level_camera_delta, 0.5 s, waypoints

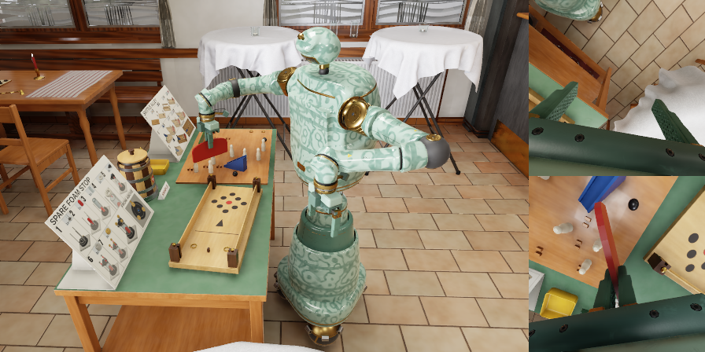R -255 765 1582, -1 100 0, 62 1 -78, 6. L 167 743 981, 0 100 0, 46 0 -89, 110. Base. Camera 942, -1 51 86, 100 2 0

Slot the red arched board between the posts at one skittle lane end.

R578484410499567499494 L500500500 B500500500
